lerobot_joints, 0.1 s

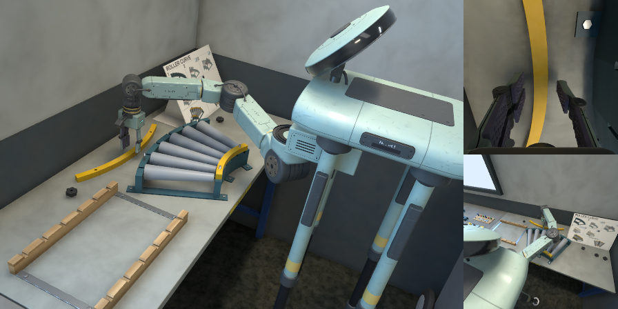R joints 41 101 -92 77 -79 90 -54, 826 -23 827, 0 0 -100, -100 0 0, 46. Torso joints 578. Base. Camera 33 1082 1668, 28 -80 -53, -90 -41 14
{"j1.pos": 41.2, "j2.pos": 101.2, "j3.pos": -92.4, "j4.pos": 77.4, "j5.pos": -78.6, "j6.pos": 90.3, "j7.pos": -53.8, "grip.pos": 38, "t1.pos": 578.2, "forward.pos": 0.0, "left.pos": 0.0, "turn_left.pos": 0.0}

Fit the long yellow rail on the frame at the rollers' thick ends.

{"j1.pos": 41.4, "j2.pos": 99.8, "j3.pos": -93.5, "j4.pos": 78.2, "j5.pos": -79.8, "j6.pos": 88.7, "j7.pos": -53.5, "grip.pos": 38, "t1.pos": 578.2, "forward.pos": 0.0, "left.pos": 0.0, "turn_left.pos": 0.0}
